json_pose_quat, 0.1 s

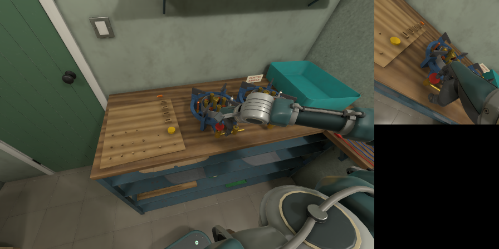R 392 -359 125, 0 0 -100, 97 -25 0, 30, tips 15 16 124, 15 77 125, 6 44 74, -10 40 66, -21 39 59. Base. Head -28 48. Camera 121 -42 580, 59 -31 -75, -47 -88 0
{"arm": {"position": [0.392, -0.359, 0.125], "rotation": [0.002, -0.790, -0.613, -0.001], "gripper": 0.030, "thumb": [0.015, 0.016, 0.124], "index": [0.015, 0.077, 0.125], "middle": [0.006, 0.044, 0.074], "ring": [-0.010, 0.040, 0.066], "little": [-0.021, 0.039, 0.059]}, "base": [0.000, 0.000, 0.000], "head": [-0.488, 0.838]}

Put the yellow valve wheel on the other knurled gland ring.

{"arm": {"position": [0.395, -0.357, 0.127], "gripper": 0.031, "thumb": [0.015, 0.014, 0.124], "index": [0.015, 0.079, 0.125], "middle": [0.006, 0.043, 0.074], "ring": [-0.010, 0.040, 0.065], "little": [-0.021, 0.039, 0.060]}}
